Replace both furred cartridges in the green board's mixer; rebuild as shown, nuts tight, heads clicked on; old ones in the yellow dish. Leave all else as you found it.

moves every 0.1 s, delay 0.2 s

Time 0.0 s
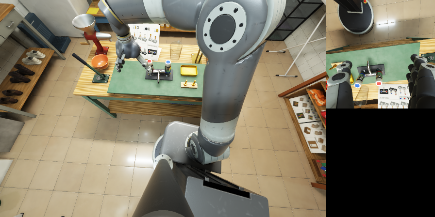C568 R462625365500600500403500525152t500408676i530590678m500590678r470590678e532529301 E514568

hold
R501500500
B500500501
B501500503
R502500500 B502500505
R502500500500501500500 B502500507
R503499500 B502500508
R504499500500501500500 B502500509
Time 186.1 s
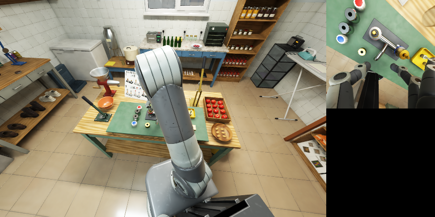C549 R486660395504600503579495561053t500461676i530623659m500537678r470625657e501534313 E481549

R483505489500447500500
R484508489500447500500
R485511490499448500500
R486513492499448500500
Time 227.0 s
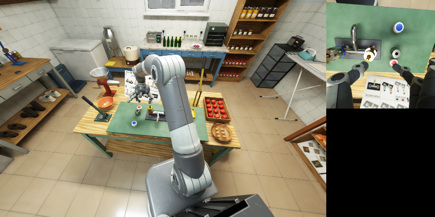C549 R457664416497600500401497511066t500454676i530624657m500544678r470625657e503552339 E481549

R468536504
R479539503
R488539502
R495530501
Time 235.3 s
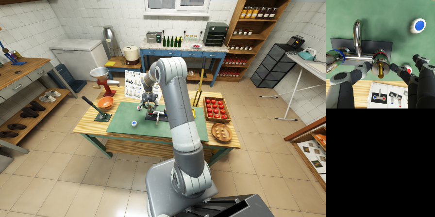C549 R473680414497600500400497509052t500461676i530594676m500536678r470594676e509552341 E481549

R499468499t500494500i500517491r500520489
R494474495i500521488r500522486
R487484489i500517488r500516489
R476500481i500513490r500512491
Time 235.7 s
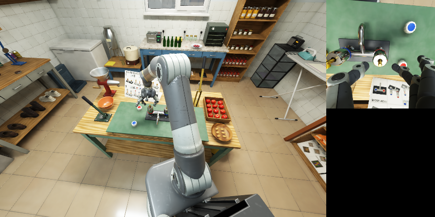C549 R472667413497600501401497510064t500455675i530611668m500542678r470612667e510547336 E481549

R467513476500500500500i500508493
R464522473r500504497
R465525473
R466528473i500501499
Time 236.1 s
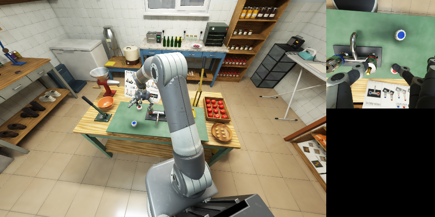C549 R459671404497600501401497511065t500455675i530623658m500543678r470624658e505547334 E481549

R466529473r500501499
R468531474
R471530478
R479526484r500502498
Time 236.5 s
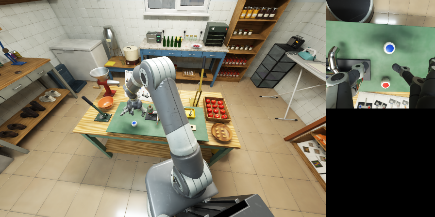C549 R444684392497600501401497511065t500455675i530624657m500543678r470623658e495551334 E481549

R488521490
R495514495
R499508499500500501500
R500503500
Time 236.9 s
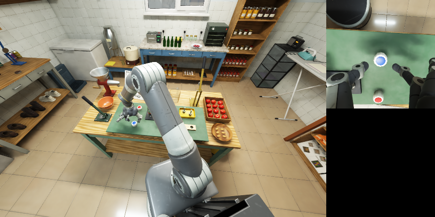C549 R438694387497600501401497511065t500455675i530624657m500543678r470623659e489556335 E481549

R501501500
hold
R500500500
hold
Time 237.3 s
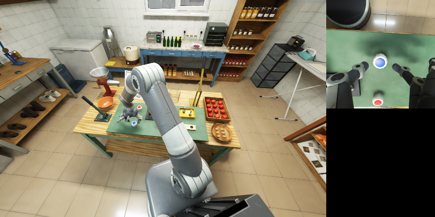C549 R438695387496600501401496511065t500455675i530624657m500543678r470623659e489556336 E481549

hold
R501508500
R501516500
R501519500
R500517500
R500512500
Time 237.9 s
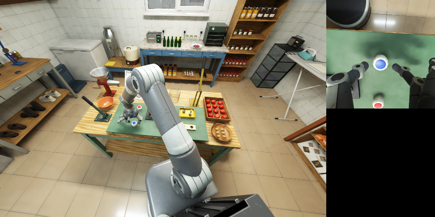C549 R438700387496600500401496511065t500455675i530624657m500543678r470623659e488559338 E481549

R500506500
R500502500
hold
hold
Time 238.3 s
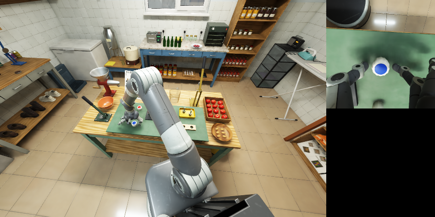C549 R438704387496600500401496511065t500455675i530624657m500543678r470623659e487561339 E481549

R500500499t500505500m500495500r500502498
R499500498
hold
Rt500505500m500495500
Rt500504500m500496500
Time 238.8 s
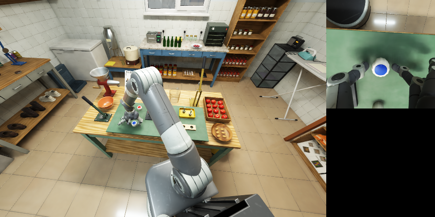C549 R438704386496600501401496511058t500458676i530624657m500539678r470622660e486561339 E481549

Rt500504500m500496500
Rt500504500m500496500
Rt500505500m500496500
Rm500496500
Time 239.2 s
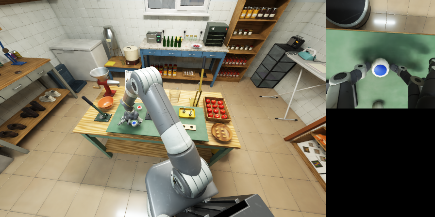C549 R438704386496600501401496511050t500462676i530624657m500535678r470622660e486561339 E481549

Rt500505500m500496500
Rt500501500m500497500
R500499500t500505499i500496504m500491498r500500499
R500496500t500510497i500493506m500484495r500496503
R501492500t500511497i500493506m500482495r500493506
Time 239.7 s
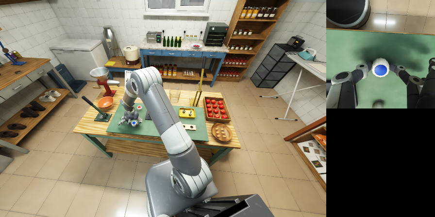C549 R438704386496600501401496511044t500465676i530624657m500532678r470622660e486561339 E481549

R503482501t500513497i500492506m500482495r500493505
R506472502t500512497i500492506r500495503
R515464504i500492506r500496503
R524460508i500492505r500493504
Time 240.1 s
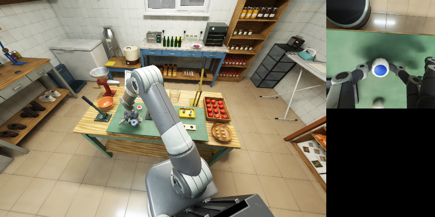C549 R439698387496600501401496511041t500466676i530616664m500531677r470612667e489556336 E481549

R533462511i500492505r500493504
R539467513i500492505r500496502
R543472514i500492505r500495502
R544476515i500494503r500495503
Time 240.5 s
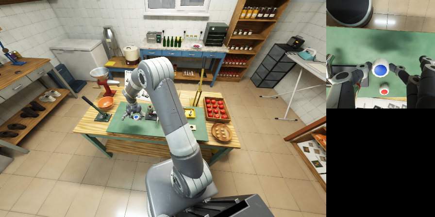C549 R450682390496600501401496511041t500466676i530606671m500531678r470604672e501546332 E481549

R546479515i500497501r500494503
R547481515i500498500r500494503
R548483516i500497501r500497501
R548485516i500495502r500497501
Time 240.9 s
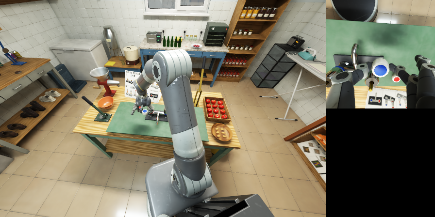C549 R470672397496600501401496510041t500466676i530599674m500531678r470599675e512540328 E481549

R548486516e516495497
R548486516
R547488515
R545491515
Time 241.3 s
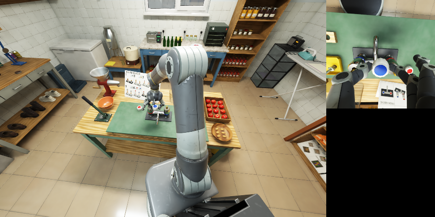C549 R491665404496600501401496510041t500466676i530595676m500531678r470595676e521538327 E481549

R535498512
R524504508
R511506504
R503505501
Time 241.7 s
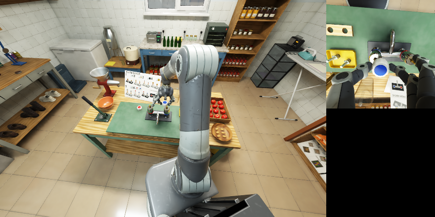C549 R509663409496600500401496510041t500466676i530594676m500531678r470595676e526539328 E481549

R500503500
hold
hold
R500504499t500515496i500502499m500478493r500501500
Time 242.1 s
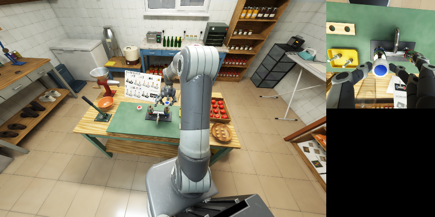C549 R511664410496600500401496511041t500466676i530594676m500531678r470595676e527539329 E481549

R500507498t500524492i500504498m500465486r500503499
R500510499t500529489i500502499m500458481r500501499
R500512500t500530489m500457481r500499500
R500514500i500498501
